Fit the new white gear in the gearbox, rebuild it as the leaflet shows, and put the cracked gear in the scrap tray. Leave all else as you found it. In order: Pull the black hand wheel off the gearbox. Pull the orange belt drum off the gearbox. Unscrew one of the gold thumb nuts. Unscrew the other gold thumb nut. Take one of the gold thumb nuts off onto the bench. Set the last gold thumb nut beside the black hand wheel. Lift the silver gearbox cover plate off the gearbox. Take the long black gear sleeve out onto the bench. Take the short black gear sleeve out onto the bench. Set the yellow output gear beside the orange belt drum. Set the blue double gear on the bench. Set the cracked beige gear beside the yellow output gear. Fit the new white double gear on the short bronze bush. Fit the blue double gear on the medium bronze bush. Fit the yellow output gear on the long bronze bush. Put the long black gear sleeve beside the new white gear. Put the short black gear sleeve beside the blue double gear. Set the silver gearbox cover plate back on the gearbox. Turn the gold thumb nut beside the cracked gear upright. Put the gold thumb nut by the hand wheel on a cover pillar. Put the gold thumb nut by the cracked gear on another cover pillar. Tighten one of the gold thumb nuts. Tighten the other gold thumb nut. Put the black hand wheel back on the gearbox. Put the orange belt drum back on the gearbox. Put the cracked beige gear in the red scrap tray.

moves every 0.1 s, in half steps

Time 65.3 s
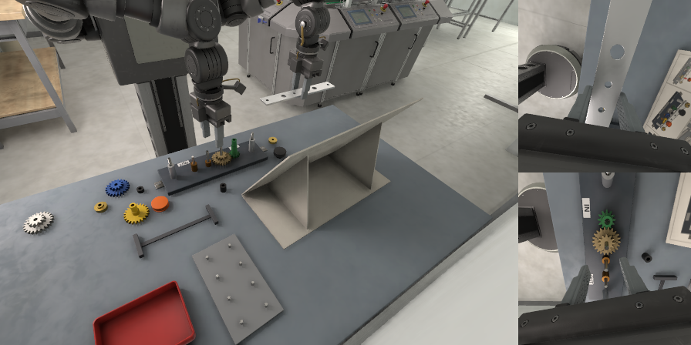C545 R475614392500600500571500430048e418522374 L538604446500600500553500415039e562518500

R539532518
R516556506
R504572501e520544496
R500566500
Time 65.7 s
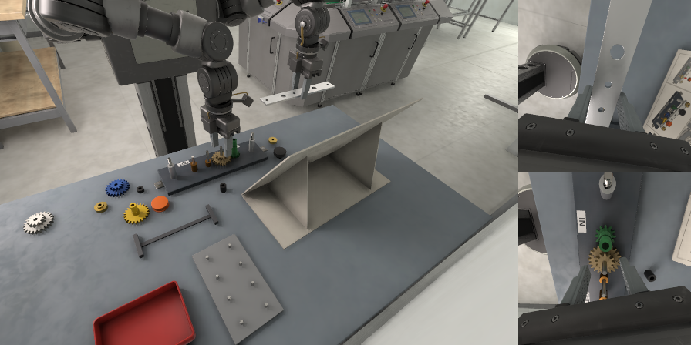C545 R479626393500600500572500431048e425529376 L538604446500600500553500415039e562518500

R500546500
R498522501
R498506501
hold
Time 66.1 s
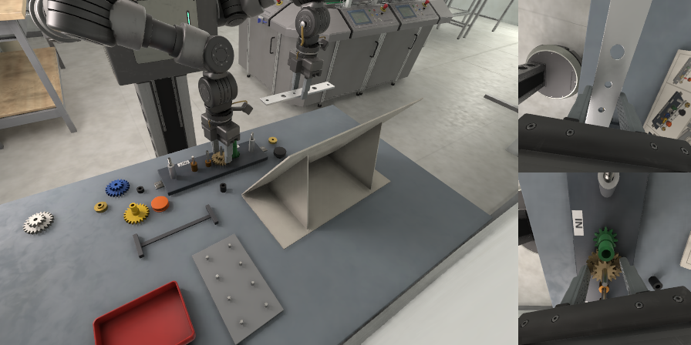C545 R479630393500600500572499431048e426533375 L538604446500600500553500415039e562518500

R498500501500500500475
R500500500
hold
hold
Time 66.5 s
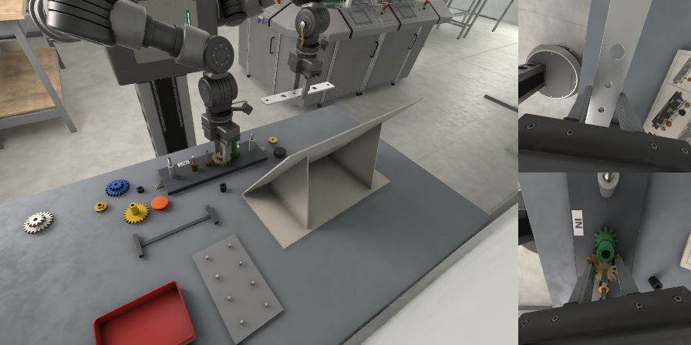C545 R479630393500600500572500431033e426533376 L538604446500600500553500415039e562518500

hold
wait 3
R498482501
R498462501
R500442500
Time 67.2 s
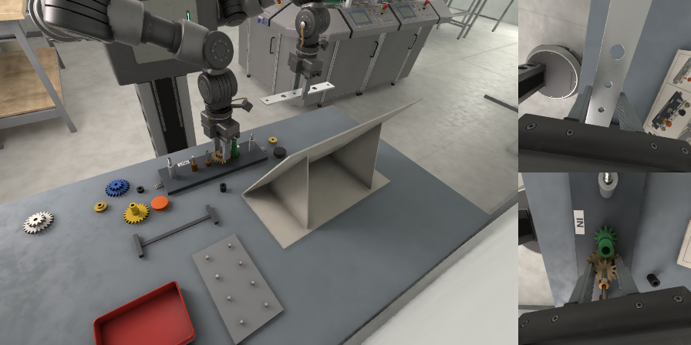C545 R479627393500600500572500431033e426531376 L538604446500600500553500415039e562518500

R498434499
R491440492
R484454482
R467476460500504500500
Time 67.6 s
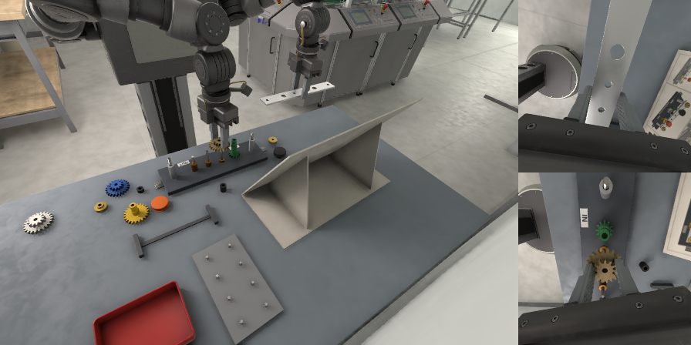C545 R478616392500600499572499431033e422523376 L538604446500600500553500415039e562518500

R448492438501508502500
R435502423500510500500
R429504417500510500500
R429508415500510500500
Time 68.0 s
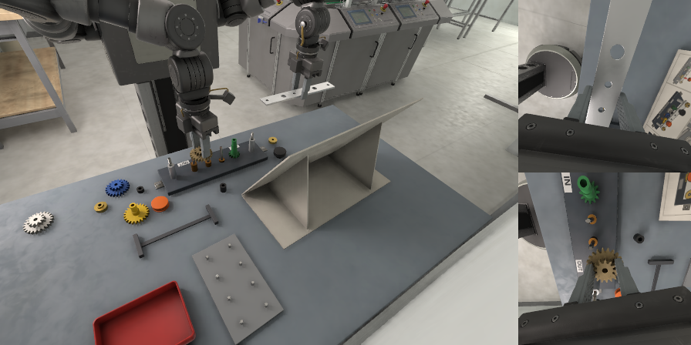C545 R465615377500600500567499426033e409522368 L538604446500600500553500415039e562518500

R429510415501508502500
R429514415500508500500e428506467
R429514415500510500500e431506473
R429514415500510500500e434508476
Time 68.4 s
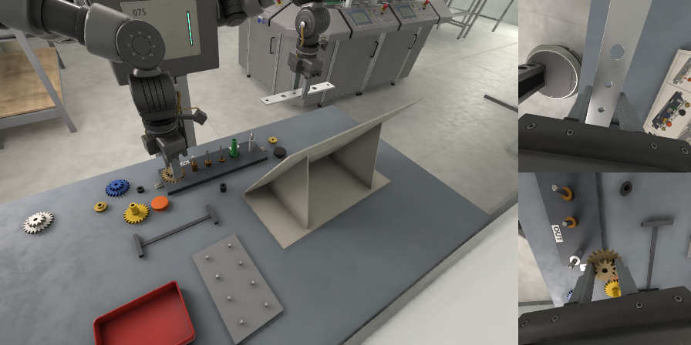C545 R452617362500600500563500423033e393524360 L538604446500600500553500415039e562518500

R431514416500510500500
R431516416498510501500
R429518415498510501500
R431524416500510500500
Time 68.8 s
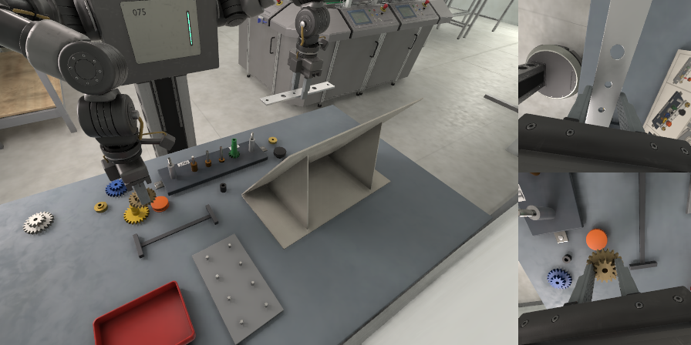C545 R438620345500600500558500418033e381527356 L538604446500600500553500415039e562518500

R435534421500510500500e453540481
R445550435e465554479
R458560450498504501500e476550484
R477552473498504501500e491536490
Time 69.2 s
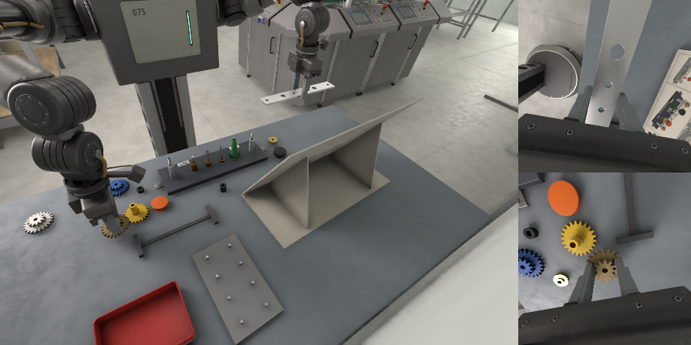C545 R426629330500600501553500415033e374536352 L538604446500600500553500415039e562518500

R493536492498502501515e496522495
R500518500e501510498
R501506502500500500500
hold
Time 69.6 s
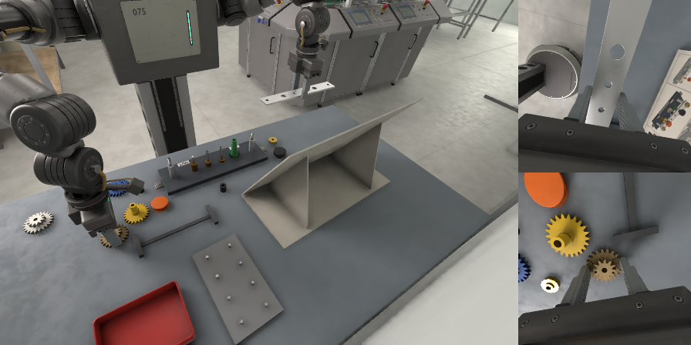C545 R424635327500600500552500414048e374539352 L538604446500600500553500415039e562518500

R500500500
hold
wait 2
R498484501
R494468502
